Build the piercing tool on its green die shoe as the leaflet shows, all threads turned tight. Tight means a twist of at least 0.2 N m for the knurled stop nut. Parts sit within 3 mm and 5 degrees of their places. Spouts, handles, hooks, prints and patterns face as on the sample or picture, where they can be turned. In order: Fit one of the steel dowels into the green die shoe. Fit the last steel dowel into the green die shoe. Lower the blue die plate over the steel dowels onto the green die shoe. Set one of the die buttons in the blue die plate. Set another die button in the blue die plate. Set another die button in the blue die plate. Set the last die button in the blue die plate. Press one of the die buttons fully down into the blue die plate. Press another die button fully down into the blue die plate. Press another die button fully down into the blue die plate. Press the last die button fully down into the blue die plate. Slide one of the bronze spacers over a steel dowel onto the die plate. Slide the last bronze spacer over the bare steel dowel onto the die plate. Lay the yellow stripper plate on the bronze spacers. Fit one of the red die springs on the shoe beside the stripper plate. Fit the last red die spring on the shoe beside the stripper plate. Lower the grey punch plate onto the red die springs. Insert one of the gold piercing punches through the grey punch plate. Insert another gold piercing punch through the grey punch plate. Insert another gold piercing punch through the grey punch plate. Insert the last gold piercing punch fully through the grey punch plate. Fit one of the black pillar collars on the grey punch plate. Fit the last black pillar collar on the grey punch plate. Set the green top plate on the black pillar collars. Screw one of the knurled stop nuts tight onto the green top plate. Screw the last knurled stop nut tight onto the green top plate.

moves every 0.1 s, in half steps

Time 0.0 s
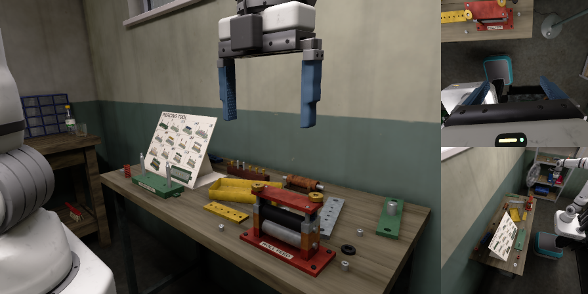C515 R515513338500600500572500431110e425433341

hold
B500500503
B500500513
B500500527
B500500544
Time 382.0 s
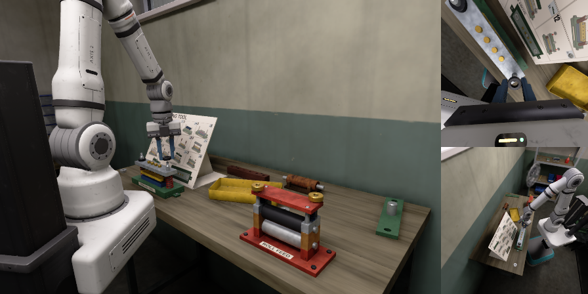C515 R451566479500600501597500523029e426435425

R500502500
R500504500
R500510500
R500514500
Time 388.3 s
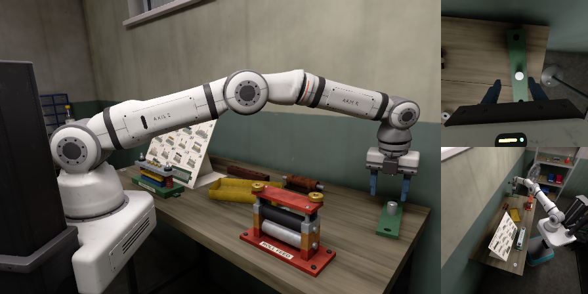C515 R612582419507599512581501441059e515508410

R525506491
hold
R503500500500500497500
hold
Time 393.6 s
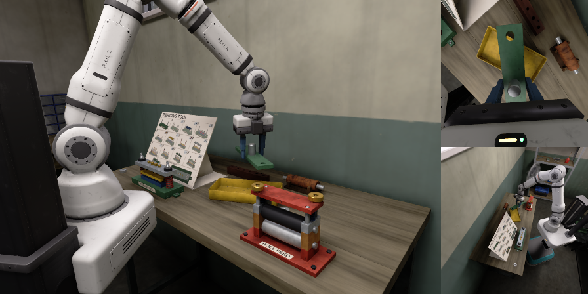C515 R520559454497599514597500524047e455441421

R397476538500476500500
R395478539501476501500
R397482540501478501500
R398486542499480501500
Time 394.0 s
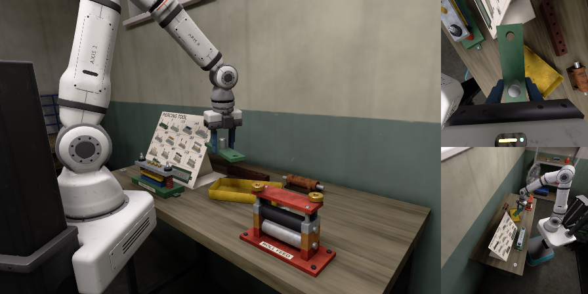C515 R498556462495599513592500540047e440436420

R398488545499480501500
R398492547501480501500
R400494549501480501500
R401498550500482500500
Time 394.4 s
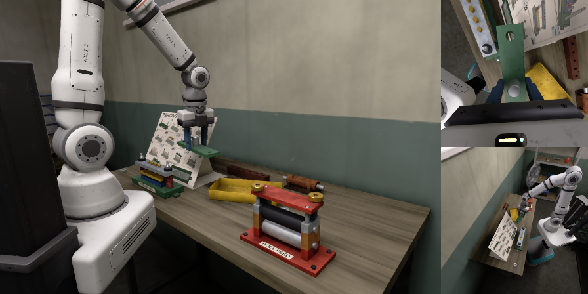C515 R476555472493599512585500553047e430434418

R403504552500482500500
R403508554501484501500
R406510557501486501500
R407514558501486501500
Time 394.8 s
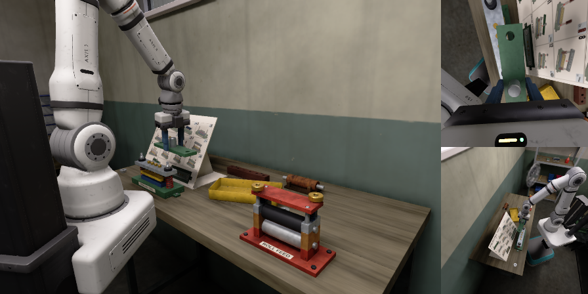C515 R455558483492599511578499563047e426434420

R410516558500486503500
R423516554499490501500
R437516548500494500500
R459514533
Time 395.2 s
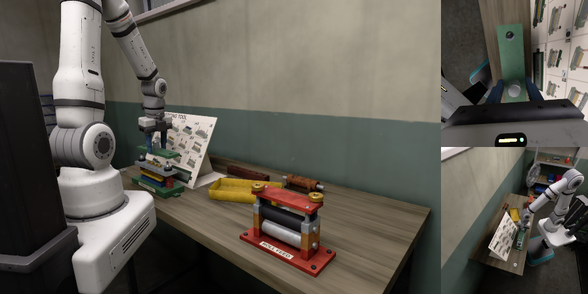C515 R438563494491599510572500569047e424435428

R478512518
R492506509
hold
hold
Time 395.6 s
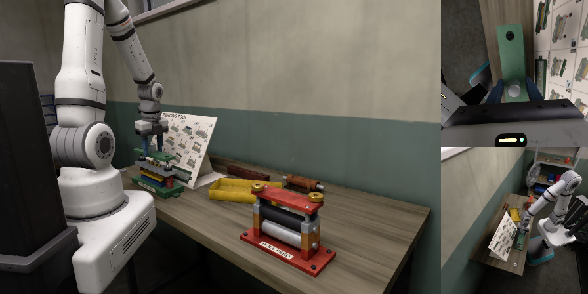C515 R434565496490599510572500569047e424436432

hold
hold
hold
R500496500
R500500497
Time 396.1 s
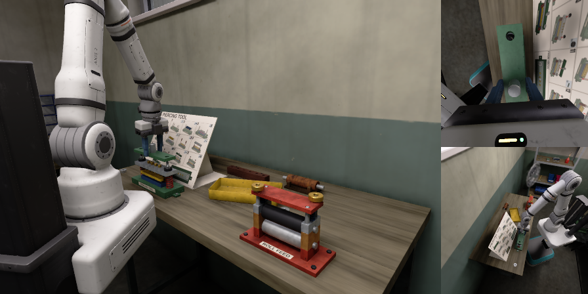C515 R435565496490599510572500569047e425436432

R500506497
R499510499
R500512500
R500512500
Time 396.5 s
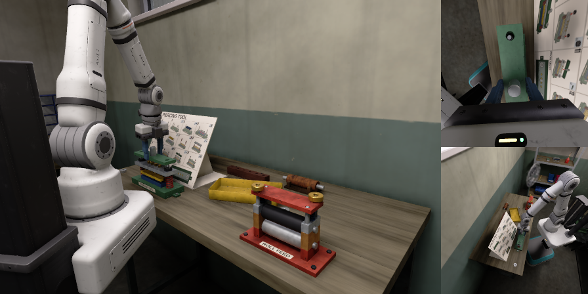C515 R434569496491599510572500569047e425437435

R501512499
R500512497
R500510497
R501508501
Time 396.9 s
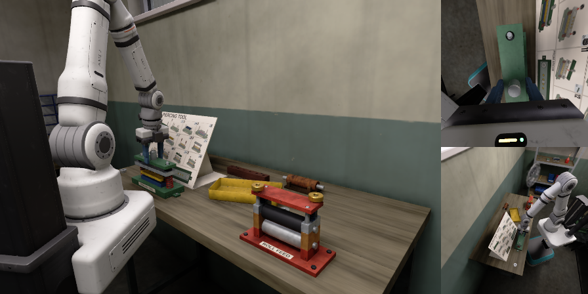C515 R434573496490599510572500569047e426438438

R501504501
R501500501
hold
hold
R501504501500502500510
